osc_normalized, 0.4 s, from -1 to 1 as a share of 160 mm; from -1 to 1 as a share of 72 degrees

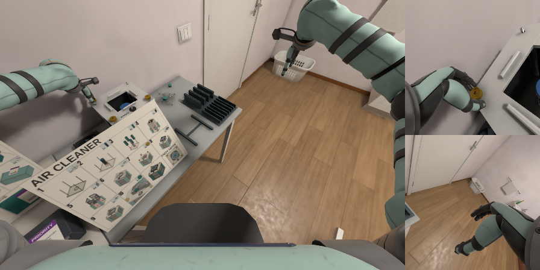R 620 -322 325, -3 0 -100, 84 -54 -3, 69, tips 12 -2 104, 18 80 105, 3 80 105. L 595 500 189, 0 0 -100, -80 -60 0, 34, tips 13 -16 105, 17 -62 105, 4 -63 105. Base. Head 0 52. Camera 103 0 620, 57 0 -82, 0 -100 0

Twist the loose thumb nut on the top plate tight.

[0.000, 0.000, 0.000, 0.000, 0.000, 0.000, -0.70, 0.000, 0.000, 0.000, 0.000, 0.000, 0.000, 0.000, 0.000, 0.000, 0.002, -0.003, -0.001, 0.000, 0.000, 0.000, 0.44, -0.005, -0.037, 0.000, 0.000, 0.045, 0.000, 0.000, 0.043, -0.001, 0.000, 0.000, 0.000, 0.000, 0.000]
